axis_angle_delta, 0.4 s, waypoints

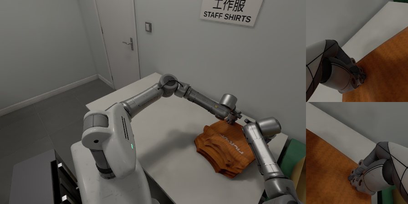R 821 -125 70, -4 0 -100, 100 0 -4, 0, tips 19 51 132, 27 56 136, 5 43 130, -11 51 131. L 826 53 67, -3 0 -100, -100 0 3, 0, tips 19 -50 132, 26 -55 136, 6 -46 132, -11 -51 131. Base. Camera 52 -257 792, 40 67 -63, 85 -53 -2

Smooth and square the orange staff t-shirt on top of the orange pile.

right position: 0.2 0.1 -0.1; rotation: 0.04 0.62 -0.78 0.6; thumb: 0.4 3.0 -1.8; index: -0.8 -2.6 -1.3; middle: 0.0 -0.1 -0.1; ring: 0.0 0.0 0.0
left position: 0.2 0.0 -0.1; rotation: -0.16 0.96 0.24 0.6; gripper: 0.0; thumb: 0.4 -3.4 -2.0; index: -0.7 2.5 -1.2; middle: 0.0 0.5 -0.3; ring: 0.0 0.0 0.0
base: 0.0 0.0 -0.1
